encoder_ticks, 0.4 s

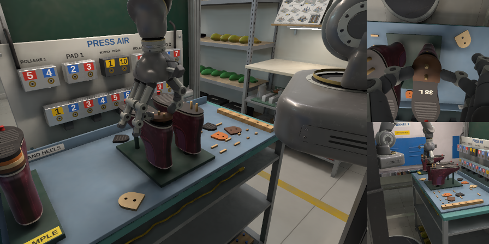R joints 6 22 16 125 -24 41 -60, 476 56 217, -2 -3 -100, 34 94 -3, 49, tips 0 -39 162, 30 95 176, 0 33 160, -30 106 172. Torso joints 849. Base. Camera 108 547 479, 47 -78 -42, -86 -51 -2
2116,2299,2234,3476,1778,2513,1361,49,0,-39,162,30,95,176,0,33,160,-30,106,172,849,0,0,2048

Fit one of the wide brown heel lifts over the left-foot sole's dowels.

2115,2303,2233,3477,1776,2507,1363,33,0,-22,155,30,96,176,0,9,149,-30,108,170,849,0,0,2048
